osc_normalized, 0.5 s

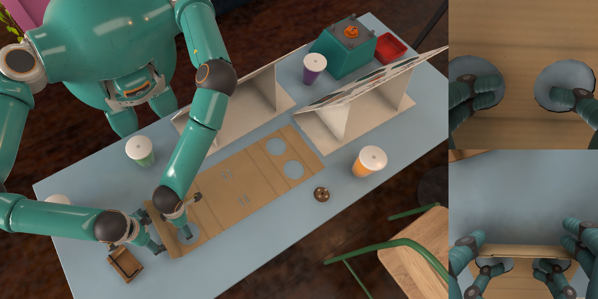R 539 -144 791, -1 21 -98, -99 -12 -2, 87, tips 0 -53 146, 12 52 146, -12 52 147. L 538 -56 765, 0 0 -100, 100 3 0, 52, tips 0 36 130, 12 -30 130, -12 -38 136. Base. Camera 786 -31 1706, -38 20 -90, 48 88 -1

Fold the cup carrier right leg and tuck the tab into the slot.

[0.000, 0.000, 0.000, 0.000, 0.000, 0.000, -0.39, 0.000, 0.000, 0.000, 0.000, 0.000, 0.000, 0.000, 0.000, 0.000, -0.010, 0.162, 0.079, -0.311, 0.014, 0.207, 0.26, 0.000, 0.000, 0.000, 0.000, 0.000, 0.000, 0.000, 0.086, -0.039, 0.000, 0.000, 0.000]
